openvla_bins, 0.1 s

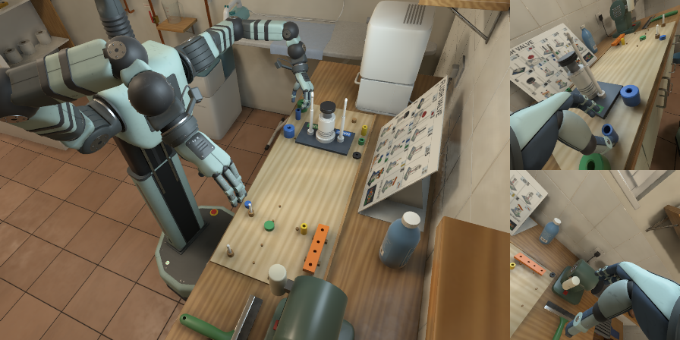R -64 25 609, 9 66 75, 80 40 -45, 81, tips 13 -10 103, 18 89 104, 3 90 105, -11 90 102. L 173 -265 1280, -21 80 56, -61 -56 57, 47, tips 13 -10 104, 20 -70 105, 5 -70 105, -8 -34 56. Base. Camera 883, -9 -66 -75

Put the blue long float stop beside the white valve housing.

128 128 128 128 128 128 255 128 128 128 128 128 128 128 128 128 128 128 128 129 132 132 128 128 128 152 128 128 128 128 128 128 128 128 128 128 128 128 128 128 128
